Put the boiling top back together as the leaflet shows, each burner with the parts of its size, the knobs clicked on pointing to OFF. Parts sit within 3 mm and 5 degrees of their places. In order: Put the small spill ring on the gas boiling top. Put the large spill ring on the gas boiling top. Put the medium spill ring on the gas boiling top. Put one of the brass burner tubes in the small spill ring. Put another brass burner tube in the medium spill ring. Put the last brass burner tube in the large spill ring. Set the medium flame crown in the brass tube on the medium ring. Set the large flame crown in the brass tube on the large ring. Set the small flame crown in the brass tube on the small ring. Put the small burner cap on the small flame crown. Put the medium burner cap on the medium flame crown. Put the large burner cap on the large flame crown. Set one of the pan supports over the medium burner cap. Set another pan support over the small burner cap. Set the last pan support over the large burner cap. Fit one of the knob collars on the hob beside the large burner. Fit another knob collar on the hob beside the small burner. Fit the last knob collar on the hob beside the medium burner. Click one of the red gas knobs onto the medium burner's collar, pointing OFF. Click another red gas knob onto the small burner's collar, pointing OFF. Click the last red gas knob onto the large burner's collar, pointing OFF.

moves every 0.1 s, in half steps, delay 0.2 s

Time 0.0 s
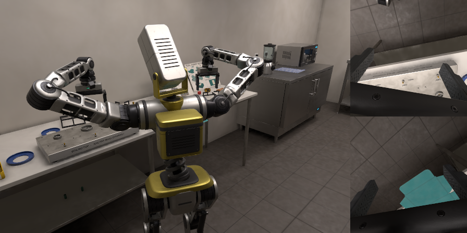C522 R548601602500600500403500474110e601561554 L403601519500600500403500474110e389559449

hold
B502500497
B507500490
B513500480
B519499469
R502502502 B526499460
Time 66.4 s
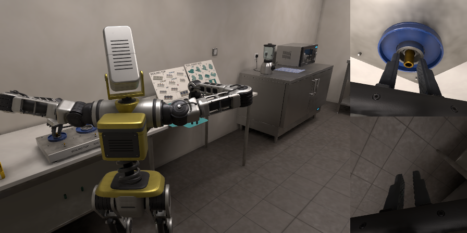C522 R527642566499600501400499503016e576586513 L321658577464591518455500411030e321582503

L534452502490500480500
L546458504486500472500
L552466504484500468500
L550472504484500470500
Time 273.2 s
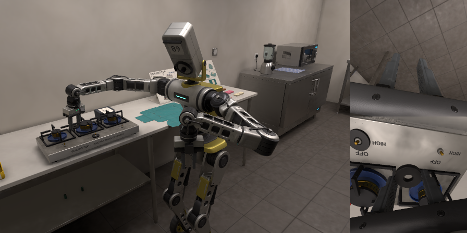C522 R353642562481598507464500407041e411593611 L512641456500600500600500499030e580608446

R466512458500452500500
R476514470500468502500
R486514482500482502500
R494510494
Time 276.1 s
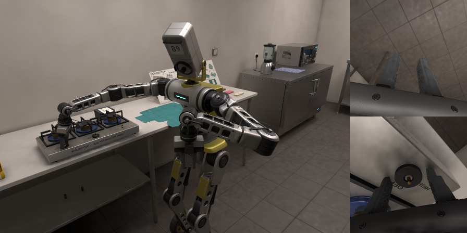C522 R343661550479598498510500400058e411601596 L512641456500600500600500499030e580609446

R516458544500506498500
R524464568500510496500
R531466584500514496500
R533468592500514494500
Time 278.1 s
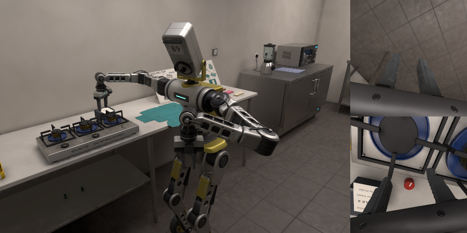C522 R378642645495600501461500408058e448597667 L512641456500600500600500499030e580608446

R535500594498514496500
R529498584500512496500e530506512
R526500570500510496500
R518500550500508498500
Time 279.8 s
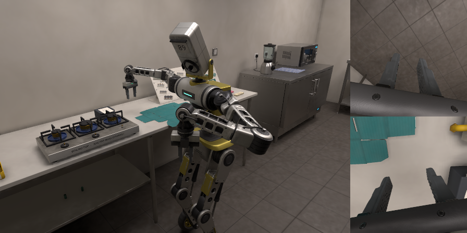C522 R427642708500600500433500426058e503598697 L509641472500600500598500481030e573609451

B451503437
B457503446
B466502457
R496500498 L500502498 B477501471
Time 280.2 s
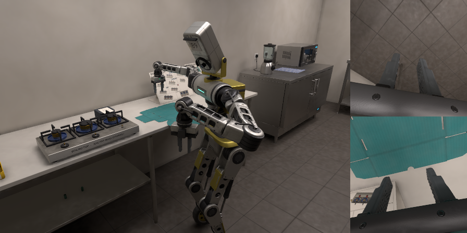C522 R478642739500600500419500441058e548598712 L510641491500600500592500462030e568609457

R494500496 B490500486
R492500496 L498502498 B499500490
B501500479
R502500502 B500500461
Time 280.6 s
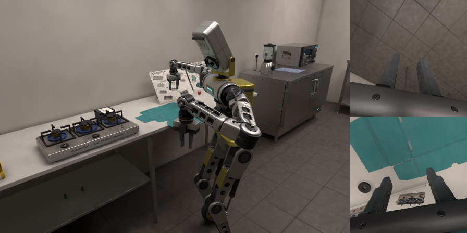C522 R498642747499600500415499447058e561598714 L512641498500600500589500455030e568609459

B500500448
L500500502 B500500444
R500500500 B499500450
R500500500 B499500464
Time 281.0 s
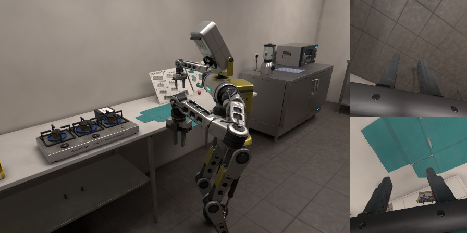C522 R518642756500600500409500458058e580597715 L500641507500600500583500444030e548609461

B500500483
R494500498 L500500498
L500500498
hold
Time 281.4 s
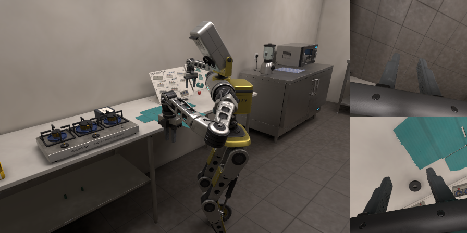C522 R534642761499600500406499467058e588597714 L493641514500600500577500436030e539609464

hold
hold
hold
R496508512504506502504
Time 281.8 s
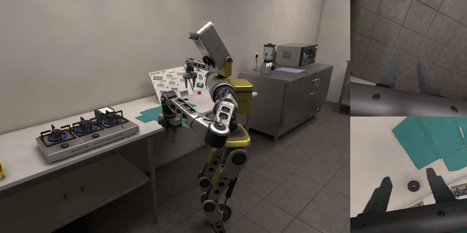C522 R533642760500600500406500467058e588597715 L493641514500600500577500437030e540609463

R492518524510512502500
R490528536514518504500
R488534546518524504500
R486536550520526504500
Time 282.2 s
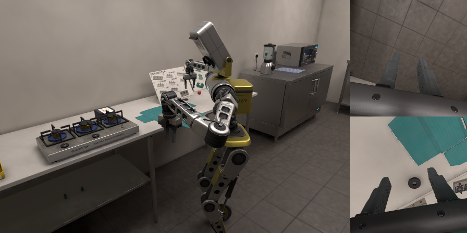C522 R531645765498600506403500475062e587597715 L493641514500600500577500437030e540609463

R486536550522524504500
R488538550522524502500
R488538550522526502500
R488538548522526500500
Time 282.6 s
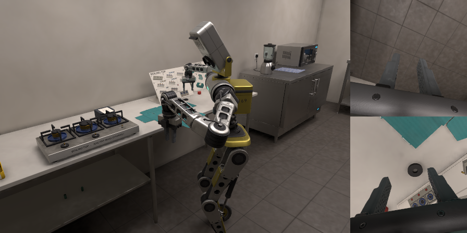C522 R529653775498598520400500492062e584597716 L493641514500600500577500437030e540609463

R488540546520524500500
R490540542518520500500
R494540534514518498500
R496534520510512498500
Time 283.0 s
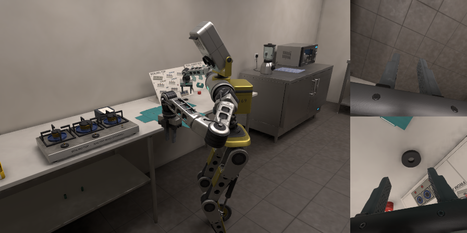C522 R526663786504593536401500512062e575597718 L493641514500600500577500437030e540609463

R496524510
R500512504502502500500
hold
hold
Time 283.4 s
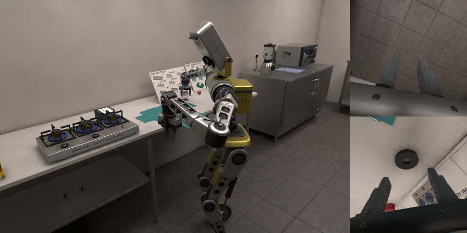C522 R525668789508591540402500518062e570597718 L493641514500600500577500437030e540609463

hold
R500506500500494500500
R500514500500486500500
R500520500500482500500
R498522500500482500500
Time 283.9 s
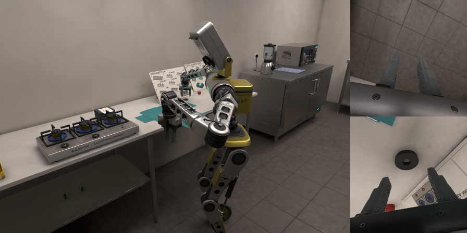C522 R525669789507591540401500517062e570597718 L493641514500600500577500437030e540609463

R498522500500484500500e500508498
R500522502500488500500
R500520502
R500518500500498500500
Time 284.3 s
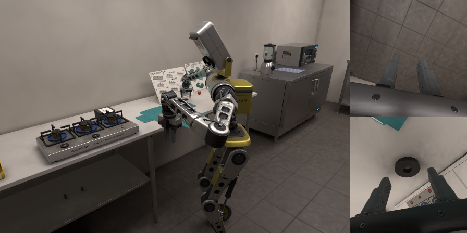C522 R525674789502591541400500504062e571598718 L493641514500600500577500437030e540609463

hold
hold
hold
R500500500500500500460
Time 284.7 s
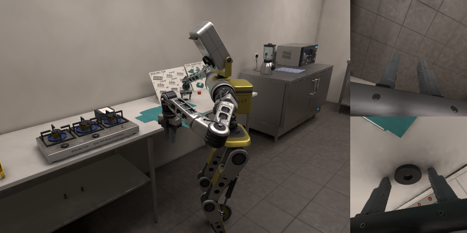C522 R525677790500591541400500501062e570598718 L493641514500600500577500437030e540609463

R500500500500500500460
R500500500500500500460
R500500500500500500490
R500500500500500500490
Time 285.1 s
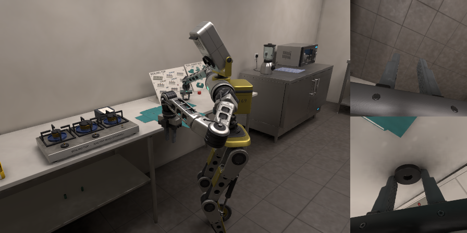C522 R525677790500591541400500501040e570598718 L493641514500600500577500437030e540609463

R500500500500500500490
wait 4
R494484490
R488468478
R474458458498498500500
R460456438500496500500
R452458426500496500500
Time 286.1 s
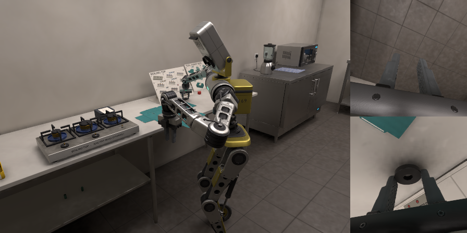C522 R524674787500591541400500501040e572598718 L493641514500600500577500437030e540609463

R450462422500496500500e510504496
R450466420500496500500
R448466420498496500500
R448466418498496500500
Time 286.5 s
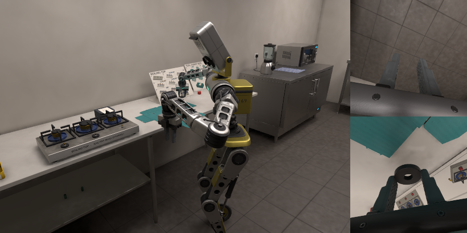C522 R513663770498591541400500497040e577597717 L493641514500600500577500437030e540609463

R448466418500496500500
R450466420500496498500
R448466420498494500500
R448466420
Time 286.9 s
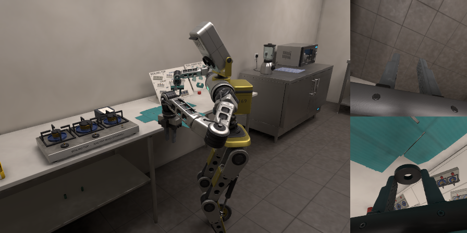C522 R503656754497591541400500494040e575597718 L493641514500600500577500437030e540609463

R450464420500496500500
R450464420500496500500
R450466422500496500500
R456470430500496500500
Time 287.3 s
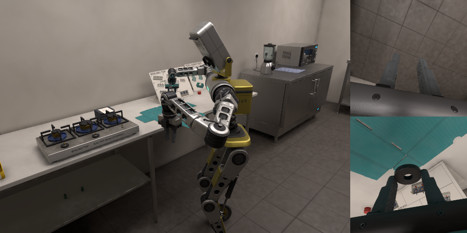C522 R490647733496591541400500490040e563597719 L493641514500600500577500437030e540609463

R462476442500496500500
R474482458e464492496
R484488474e476492496
R492496488498498500500e488496496
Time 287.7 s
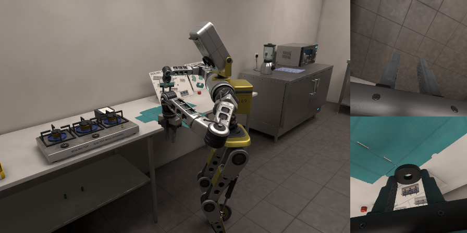C522 R481641719495591541401500488040e552596718 L493641514500600500577500437030e540609463

Re496500498
R500500500500500500500
hold
B500500501
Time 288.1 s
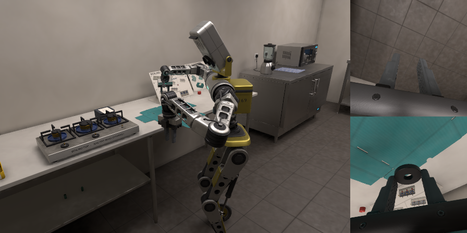C522 R480640716495591540401500487040e551595718 L493641514500600500577500437030e540608463

B500500507
B500500517
B500500530
R498500498 L500500498 B500500542
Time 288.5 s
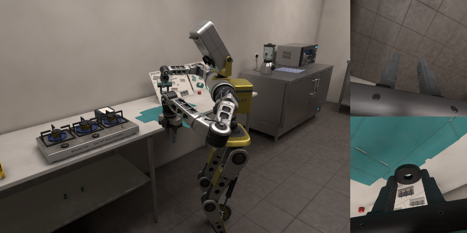C522 R477640714494591540401500485040e548595717 L495641512500600500579500438030e543608462

L502500498 B500500552
R498500498 B500500560
B500500566
B500500571
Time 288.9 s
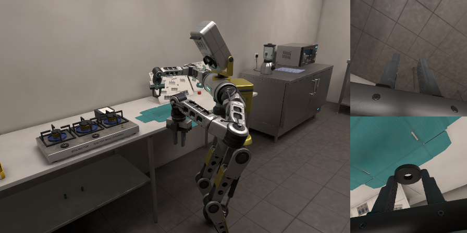C522 R458640697488591539405500470040e528595711 L508641500500600500587500451030e563608459

B500500574
B500500575
B500500572
B500500568
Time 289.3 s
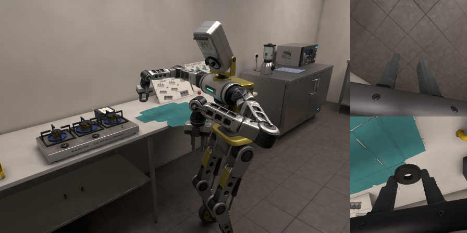C522 R437640667479591535414500449040e501595697 L530641487500600500596500472030e593608459

B500500562
B500500555
B500500545
B500500534
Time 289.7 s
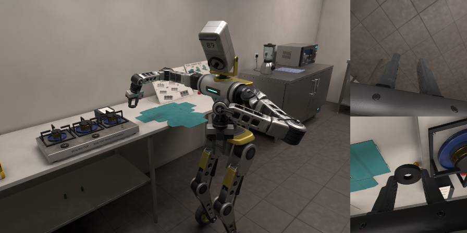C522 R425640642473591531424500435040e485595684 L548641480500600500599500490030e613608463

R500500502 B500500522
L498500500 B500500510
R500500504
hold
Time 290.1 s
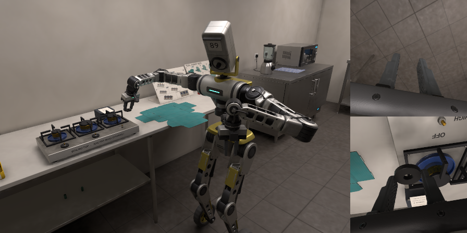C522 R421640628470591528431500428040e475595673 L559641478500600500600500499030e627608468

hold
hold
R496500490500492500500
R490502480500482500500
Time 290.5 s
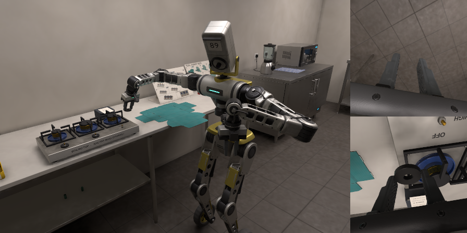C522 R421640628470591528431500428040e476595674 L558641478500600500600500499030e626608468

R486504470500474500500
R484504464500468500500
R482504460500464500500
R480504460500464500500
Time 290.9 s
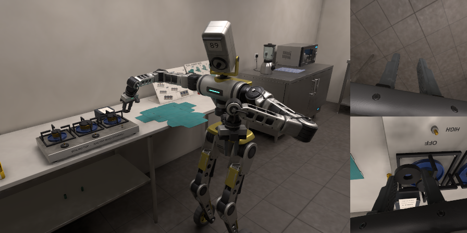C522 R419641623467591523443500418040e474595672 L558641478500600500600500499030e626608468

R482506460500466500500
R484508460500466500500
R486508466500470500500
R488510472498474500500
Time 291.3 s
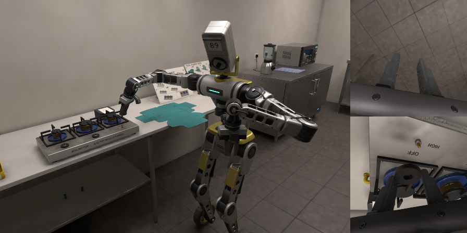C522 R414642613461591513470500405040e472596669 L558641478500600500600500499030e626608468

R490512480498482500500
R494514488500490500500
R498508494
R500502498500498502500
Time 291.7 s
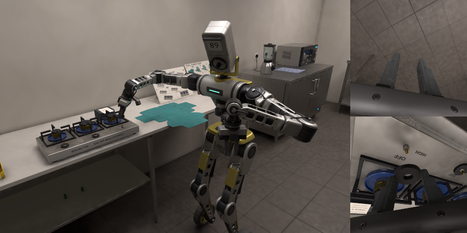C522 R412644609460591507483500401040e471596667 L558641478500600500600500499030e626608468

hold
hold
hold
hold
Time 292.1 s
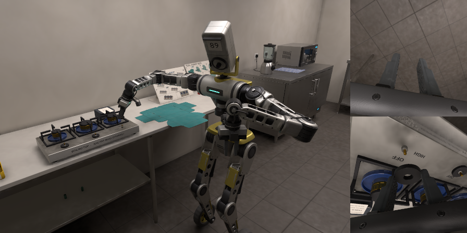C522 R412645608459591506485500401040e471597667 L558641478500600500600500499030e626608468

R500500502
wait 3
R500522500
R502544500
R502548498
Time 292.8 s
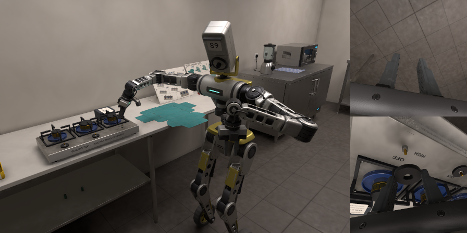C522 R412646608459591506485500401040e471597667 L558641478500600500600500499030e626608468

R502542498
R500534500
R500526500
R500520500
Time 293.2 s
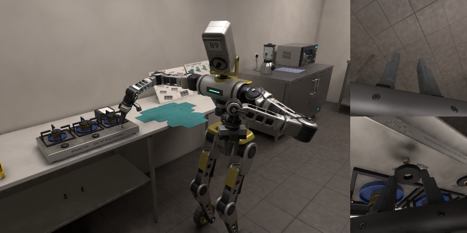C522 R412656608459591506485500401040e471599667 L558641478500600500600500499030e626608468

R500520500
R500520500
R500516500
R500510500
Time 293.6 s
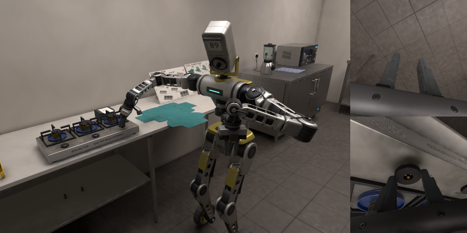C522 R412660608459591506485500401040e470599667 L558641478500600500600500499030e626608468

hold
hold
R500502500500500498518
hold
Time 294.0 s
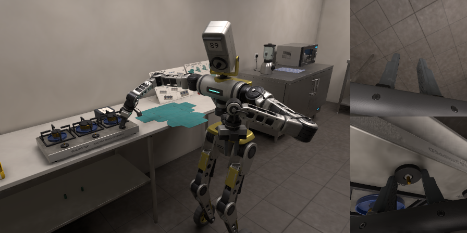C522 R412662608459591506485500401040e470600666 L558641478500600500600500499030e626608468

hold
hold
R500486500
R502464502
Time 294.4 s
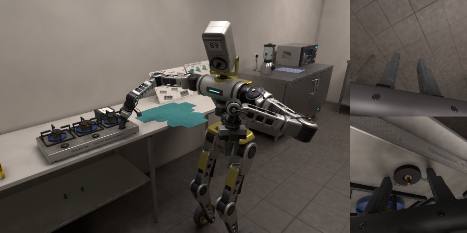C522 R412662608460591506485500401058e470600666 L558641478500600500600500499030e626608468

R508452514500500498500
R518456532498500494500
R532466556498500488500
R546474578498500484500
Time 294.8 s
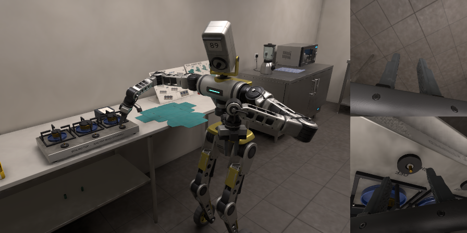C522 R414654612462592505485500401058e473598670 L558641478500600500600500499030e626608468

R553480590498500482500
R555482594498500480500
R555482594496500480500e570494554
R555484594496500480500e572500548
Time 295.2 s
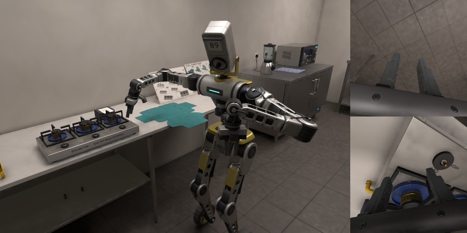C522 R425649631474596504485500401058e486595683 L558641478500600500600500499030e626608468

R555484594498500480500e568502538
R555482594498502478500e566502532
R551482588498502480500
R546484578498500484500
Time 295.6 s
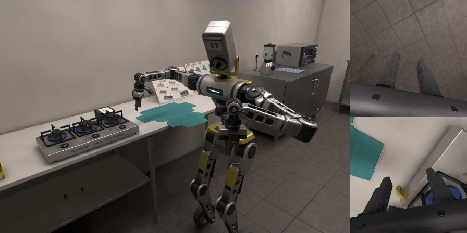C522 R436645649487599502485500401058e499595691 L558641478500600500600500499030e626608468

R536488562500500486500
R524492542500500490500
R514496524500500494500
R506498510
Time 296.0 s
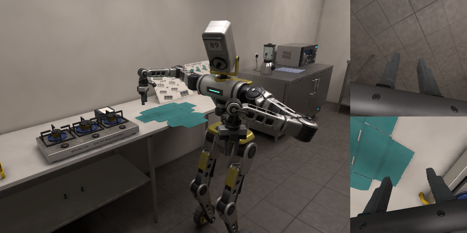C522 R446642665499600500485500401058e511594696 L558641478500600500600500499030e626608468

hold
hold
B498500500
B494500501
B487500502
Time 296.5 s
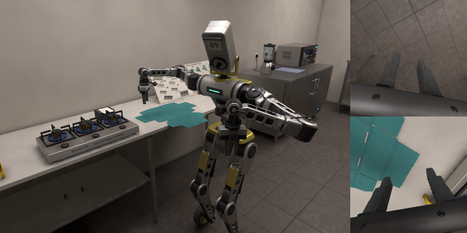C522 R447641667500600500485500401058e512594696 L558641478500600500600500499030e627608469

B479500503
B472500504
B465500506
B459500507
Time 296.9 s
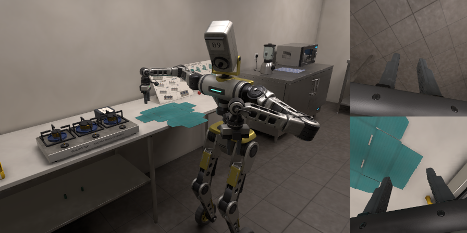C522 R450642669500600500485500401058e515594699 L563641481500600500600500499030e631608472

B454499507
B449499508
B444500509
B440500510
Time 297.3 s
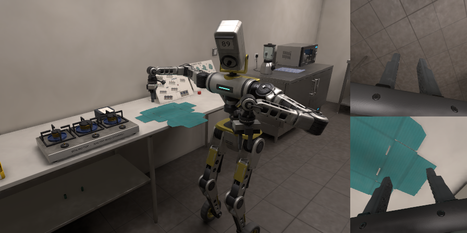C522 R464641679500600500487500401058e531594712 L581641494500600500600500502030e652608489

B437499510
B434499511
B432499511
B430500511
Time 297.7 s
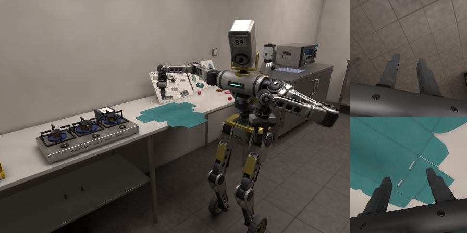C522 R483641693500600500490500400058e548594729 L605641512500600500600500505030e677608509

B429500511
B430499511
B431499511
B432499511
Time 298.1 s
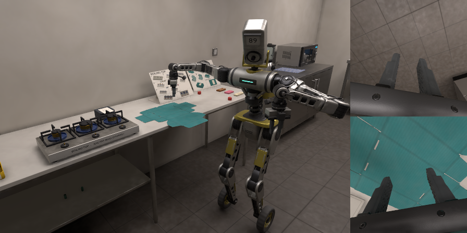C522 R501641708500600500494500400058e563594743 L629641530500600500600500508030e698608526

B434499511
B437499510
B441500509
B445500509
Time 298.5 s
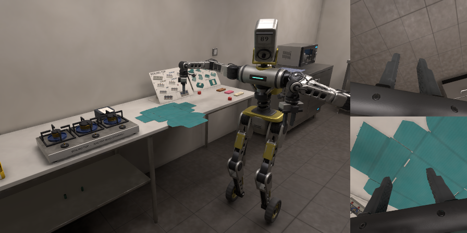C522 R522641727500600500497500400058e585594766 L657641554500600500599500512030e729608556

B450500509
B455499507
B461499506
B467500505
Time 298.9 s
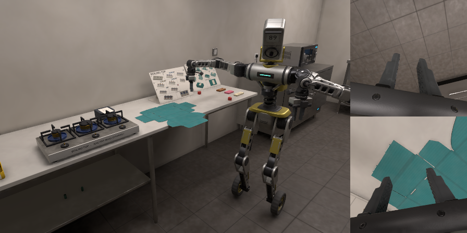C522 R536641739500600500500500400058e596594778 L675641570500600500599500514030e743608570

B474500504
B481500503
B487500502
hold
